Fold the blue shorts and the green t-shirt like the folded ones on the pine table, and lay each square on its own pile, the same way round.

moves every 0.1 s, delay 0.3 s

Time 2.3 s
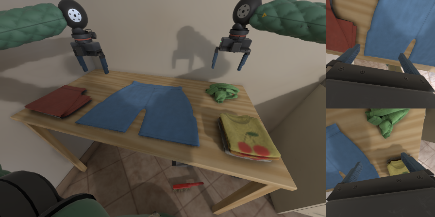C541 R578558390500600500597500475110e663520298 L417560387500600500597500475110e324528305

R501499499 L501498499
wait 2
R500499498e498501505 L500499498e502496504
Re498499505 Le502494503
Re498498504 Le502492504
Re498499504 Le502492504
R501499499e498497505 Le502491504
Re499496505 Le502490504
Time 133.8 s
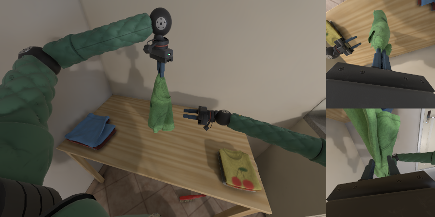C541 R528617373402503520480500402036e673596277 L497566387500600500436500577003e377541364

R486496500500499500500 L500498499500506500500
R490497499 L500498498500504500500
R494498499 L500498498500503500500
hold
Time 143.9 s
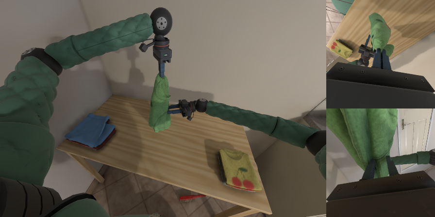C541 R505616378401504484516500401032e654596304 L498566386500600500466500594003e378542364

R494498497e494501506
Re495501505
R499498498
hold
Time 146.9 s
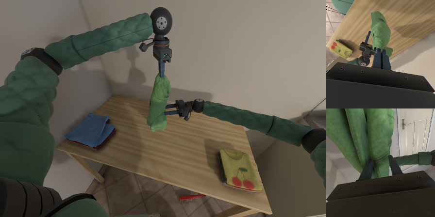C541 R501616377401504484516500401044e652595306 L498566386500600500466500594003e378542364

hold
R500498499
hold
R501498499500500500506
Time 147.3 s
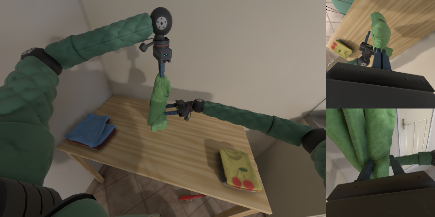C541 R501616377401504484516500401050e652595306 L498566386500600500466500594003e378542364

R501499500
hold
hold
R501498499500500501506
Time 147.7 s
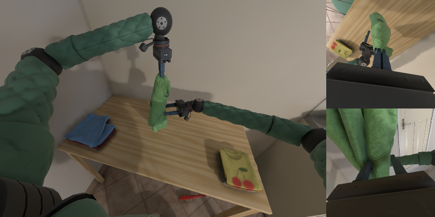C541 R501616378401504484516500401056e652595307 L498566386500600500466500594003e378542364

hold
hold
hold
hold
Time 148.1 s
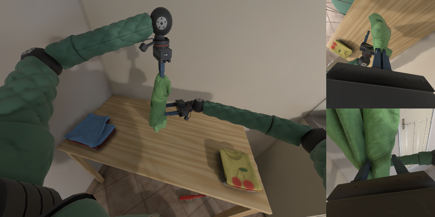C541 R501616378401503484516500401062e652596307 L498566386500600500466500594003e378542364

hold
hold
hold
hold
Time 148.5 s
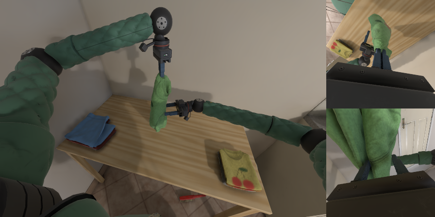C541 R501616378401503484516500401062e652596307 L498566386500600500466500594003e378542364

hold
hold
hold
R502498499501499500500
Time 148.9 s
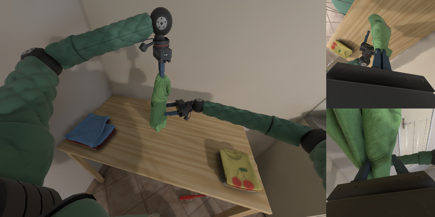C541 R501616378401503484516500401062e652596307 L498566386500600500466500594003e378542364

R502498499501497500500
R502499499500495500500
R502499499500493500500
R502498499500491500500
R502498500500490500500
R502499499500489500500e484496516
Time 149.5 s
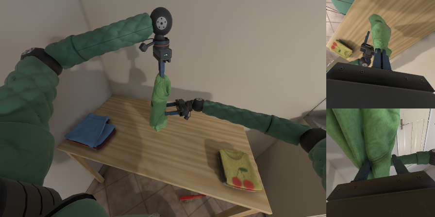C541 R501616378402503479521500402062e650595308 L498566386500600500466500594003e378542364

R503499498500489500500
R502498498500489500500
R502499497500488500500
R501498497500488500500
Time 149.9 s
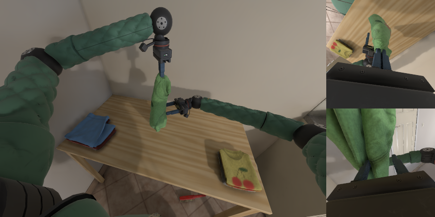C541 R502616378407503463537500407062e645593313 L498566386500600500466500594003e378542364

R500498497500489500500
R499499497501490500500
R499499497501491500500
R500498498500493500500
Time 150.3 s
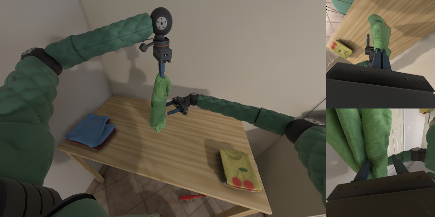C541 R503616378413503450550500413062e639592319 L498566386500600500466500594003e378542364

R500498498500496500500
R501499498500498500500
hold
hold
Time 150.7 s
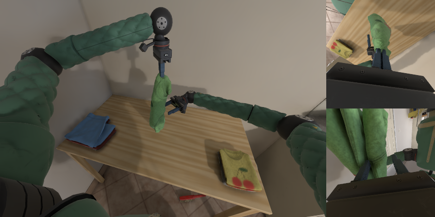C541 R502616377420503441559500420062e635592322 L498566386500600500466500594003e378542363

hold
hold
hold
hold
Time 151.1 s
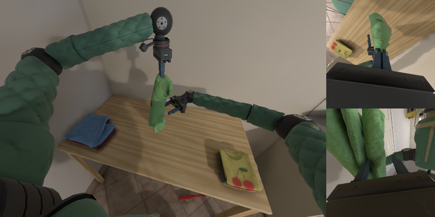C541 R502616377420503440560500420062e635592322 L498566386500600500466500594003e378542364

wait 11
R498498499500500500490
R495498500500500500480e490499507
R494499500e490499507
R495498501501500500492e490502506
R495499500
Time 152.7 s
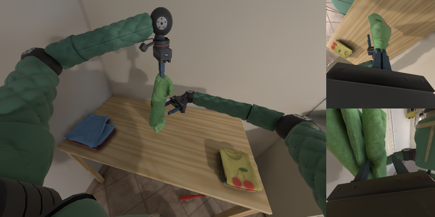C541 R501616377420503440560500420048e634592323 L498566386500600500466500594003e378542364

R496498500500500500493
R498499500
R499498501500500500490
R499499502500500500490
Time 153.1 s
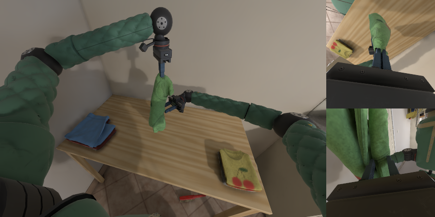C541 R499616378420503440560500420027e632592324 L498566386500600500466500594003e378542363

R498498502500500500494
R498498501
R498498501500500500492
R499499501500500500495
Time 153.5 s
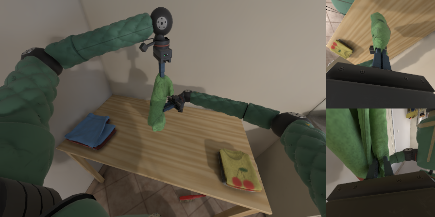C541 R498616379420503440560500420017e631592325 L498566386500600500466500594003e378542364

R499499501
R499498501501500500495
R499498501
hold
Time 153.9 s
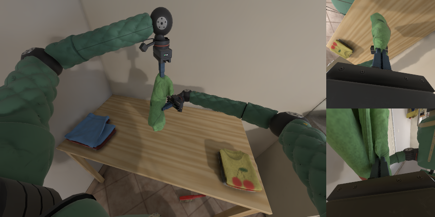C541 R497616380420503440560500420004e630592325 L498566386500600500466500594003e378542363

R500499499
hold
hold
hold
